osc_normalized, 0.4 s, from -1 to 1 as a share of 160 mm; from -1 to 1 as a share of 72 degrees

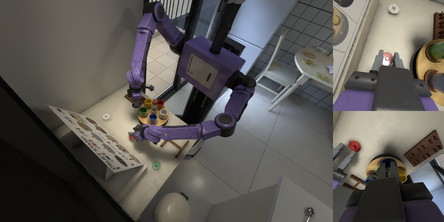R 497 -164 143, 0 0 -100, -47 -89 0, 12. L 607 -59 62, 13 -70 -70, -98 -18 0, 30. Base. Camera 874 325 885, -51 -35 -79, -69 71 14

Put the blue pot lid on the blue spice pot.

[-0.143, 0.514, -0.030, 0.002, -0.001, 0.331, 1.00, -0.002, 0.000, -0.001, 0.000, 0.000, 0.000, 0.37, 0.000, 0.000, 0.000]
